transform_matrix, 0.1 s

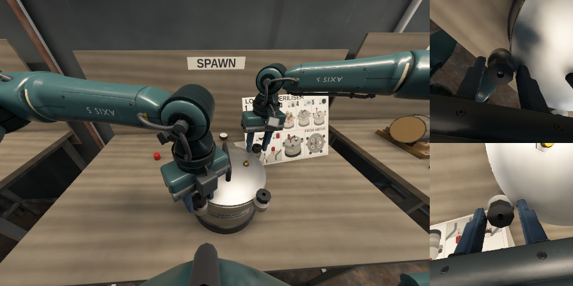R 470 -158 182, -1 0 -100, -9 100 0, 41. L 295 20 183, 0 0 -100, 54 -84 0, 41. Base. Camera 116 -4 475, 80 -4 -60, -5 -100 0
right matrix: -0.996 -0.087 -0.012 0.470 -0.087 0.996 0.000 -0.158 0.012 0.001 -1.000 0.182; gripper: 0.041
left matrix: 0.840 0.543 0.001 0.295 0.543 -0.840 0.002 0.020 0.002 -0.001 -1.000 0.183; gripper: 0.041
base: 0.000 0.000 0.000

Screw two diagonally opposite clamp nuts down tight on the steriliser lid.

right matrix: -0.848 -0.529 -0.009 0.470 -0.529 0.848 0.005 -0.158 0.005 0.009 -1.000 0.182
left matrix: 0.502 0.865 0.002 0.295 0.865 -0.502 0.001 0.020 0.002 0.001 -1.000 0.183; gripper: 0.042
